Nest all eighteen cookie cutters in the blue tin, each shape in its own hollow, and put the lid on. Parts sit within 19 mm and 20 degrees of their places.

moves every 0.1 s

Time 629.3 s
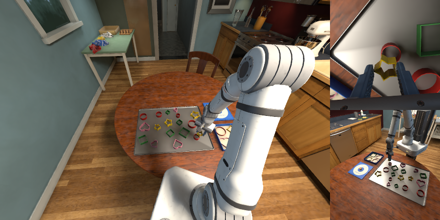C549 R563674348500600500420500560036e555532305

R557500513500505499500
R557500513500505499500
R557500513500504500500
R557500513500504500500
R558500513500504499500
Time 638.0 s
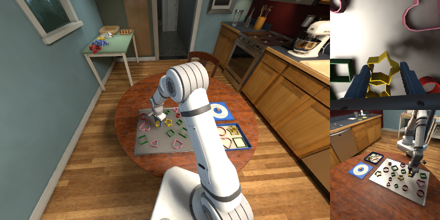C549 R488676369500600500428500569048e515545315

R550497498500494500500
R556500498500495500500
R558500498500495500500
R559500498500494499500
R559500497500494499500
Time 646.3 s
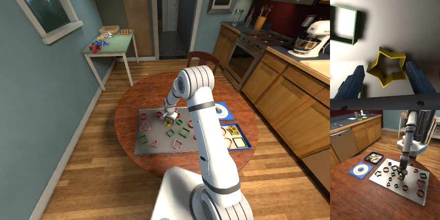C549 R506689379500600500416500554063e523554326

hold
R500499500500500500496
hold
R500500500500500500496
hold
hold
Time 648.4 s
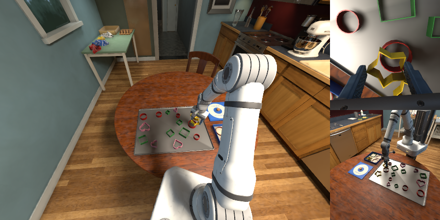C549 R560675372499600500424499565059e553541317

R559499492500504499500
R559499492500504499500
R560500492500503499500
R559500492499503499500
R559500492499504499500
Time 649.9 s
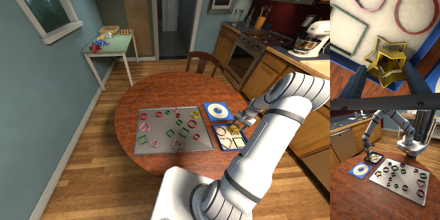C549 R633679364499600500435500576059e594552312

hold
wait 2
R500501500
R500503500500501500500
R500506501
R500508501
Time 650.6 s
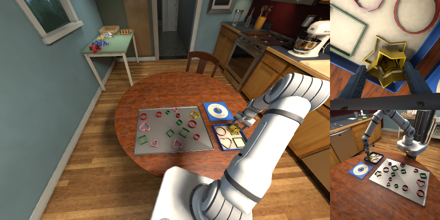C549 R633681364499600500436500577059e594553313

R500510500
R500510500
R500509499
R500507499
R500508498500499500500
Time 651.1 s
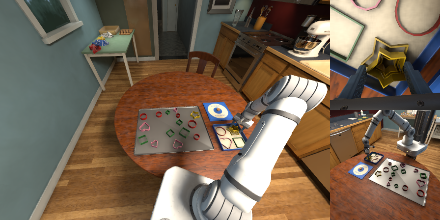C549 R633685364499600500436500577059e596556314

R500508499
R500508500
R500507500500500500510
R500504500500500500508
hold
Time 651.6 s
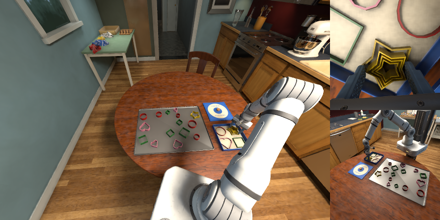C549 R633688364499600500435500576068e597558315

R500500500
hold
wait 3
R500494500500500499500
R499487500
R497478501
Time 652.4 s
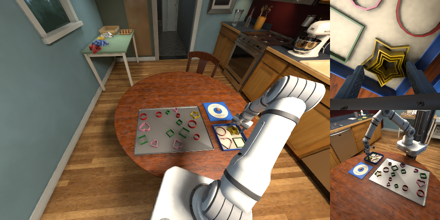C549 R633685364500600500435500576067e596557315

R494474502500499500515
R486478508500497500500
R476486514500496500500
R463495520500496500500
R455498524500495500500
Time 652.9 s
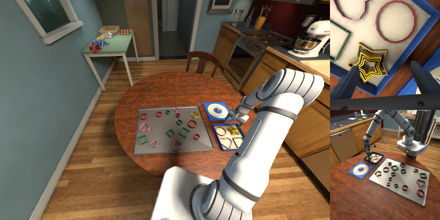C549 R621678370500600500432500573082e588551314

R451500527500495500500
R450500528500495500500
R450500528500496500500
R449500528500496500500
R449502528500495501500
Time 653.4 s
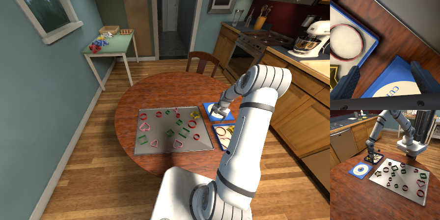C549 R596678384501600500426501567082e574551322

R450505528501495501500
R450507528501496501500
R450508527500496500500
R454508525500495500500
R461507521500495500500
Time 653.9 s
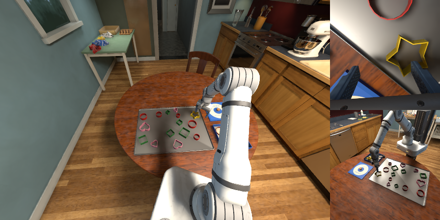C549 R571682396501600500420501561082e561556330

R473506515501496501500
R483503510501497501500
R492502504
hold
R500500500500500500500
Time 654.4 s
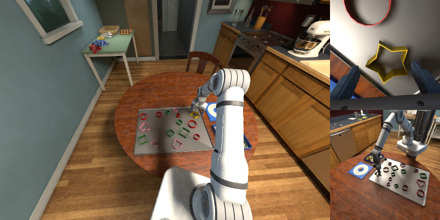C549 R564683400500600500418500558082e557559333

hold
hold
R500505500
R501511500500500500496
R501515500
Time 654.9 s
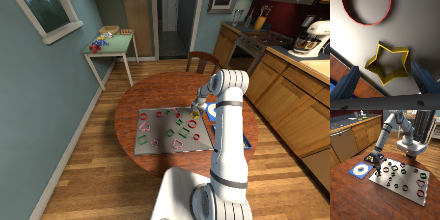C549 R565686400500600500418500558082e557561333

R500513500
R500507500500500500496
hold
R500500500500500500496
hold
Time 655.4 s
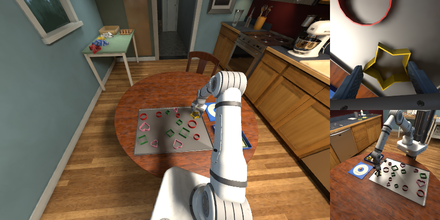C549 R565689400500600500418500558071e557563335

R500500500500500500496
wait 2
R500494500
R500487499
R501475499
R504468497500501500500
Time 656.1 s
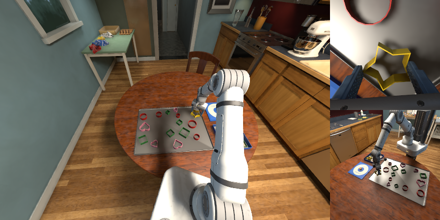C549 R565682400500600500418500558071e557560333

R512470493500502500500
R522479487500503500500
R535489481500504500500
R544496476500505500500
R549500473500505500500
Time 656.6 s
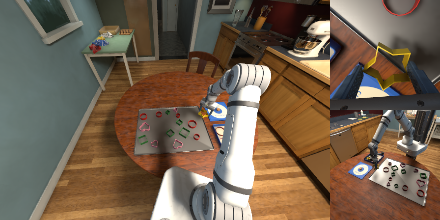C549 R581674392500600501422499563071e563552326

R551500472499505500500
R552500471499504499500
R552500471500504499500
R551501471500504500500
R552502471500505500500
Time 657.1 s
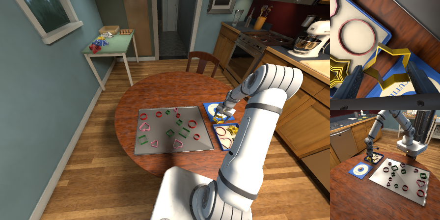C549 R607675378500600500427499569071e577549319

R552505471500505500500
R551507472500505499500
R546507474499505499500
R540507478499504500500
R529506484500503500500
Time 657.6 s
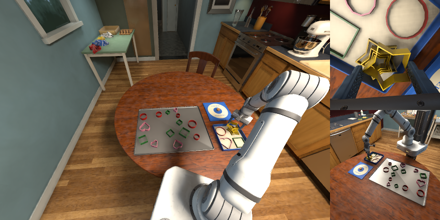C549 R630678365500600500433500574071e591551313

R519503490500503500500
R508500496500502499500
R502500499
hold
hold
hold
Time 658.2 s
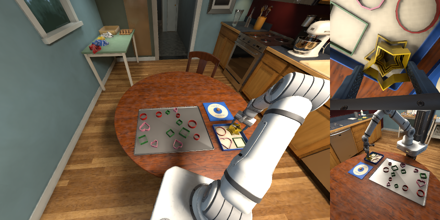C549 R633679364500600500435500576071e594552312

R500504499
R500508499500501501500
R500512499
R500513500
R500514500
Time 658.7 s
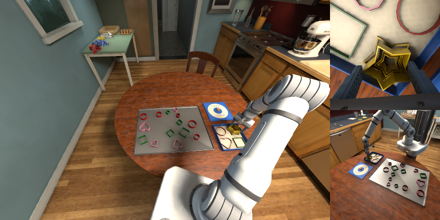C549 R633684363500600500435500576071e595555313

R500514500
R500513500
R500509500500500500510
R500504500500500500508
hold
